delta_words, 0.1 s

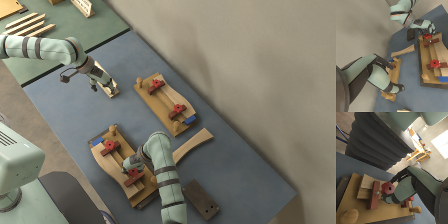R -75 1128 421, 0 100 0, -99 0 -15, 23, tips 13 13 104, 13 59 105, 5 38 52. L -185 975 670, 0 100 0, -98 0 18, 33, tips 13 -8 104, 13 -70 105, 5 -37 62. Base. Camera 2066, 4 86 52, 100 -5 0

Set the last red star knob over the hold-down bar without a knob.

R left 1 down 12 ccw 1 close 15t501516497i502485496m500500500 L right 1 near 1 close 1t500500500i500500500m500501499 B500500500
